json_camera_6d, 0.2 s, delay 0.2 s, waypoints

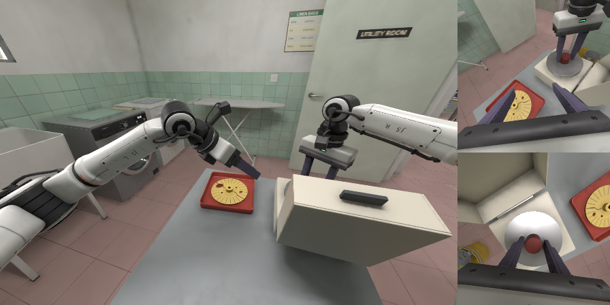R 273 119 497, 0 87 49, -59 -39 70, 53. L 49 43 489, 58 42 70, 57 40 -72, 100. Base. Camera 484, 0 -87 -49
{"right": {"position": [0.273, 0.119, 0.497], "rotation": [-0.805, 0.287, -0.520, -0.594, -0.391, 0.703], "gripper": 0.053}, "left": {"position": [0.049, 0.043, 0.489], "rotation": [0.579, -0.815, 0.011, 0.571, 0.397, -0.719], "gripper": 0.100}, "base": [0.000, 0.000, 0.000]}

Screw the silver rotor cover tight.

{"right": {"position": [0.273, 0.119, 0.498], "rotation": [-0.803, 0.288, -0.521, -0.596, -0.390, 0.702], "gripper": 0.033}, "left": {"position": [0.049, 0.043, 0.489], "rotation": [0.583, -0.812, 0.004, 0.566, 0.403, -0.720], "gripper": 0.100}, "base": [0.001, 0.000, -0.001]}
